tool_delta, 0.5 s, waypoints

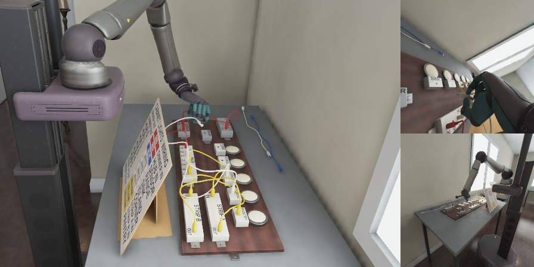R 32 583 1203, 8 85 -52, 77 -38 -51, 1, tips 18 34 106, 19 56 108, 7 45 64, -10 42 57, -22 41 52. Base. Camera 1510, 3 46 89, 100 -6 0

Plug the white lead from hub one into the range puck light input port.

R497594586523437488499t500503499i501497498m500500500r500500500l501500501 B500500500
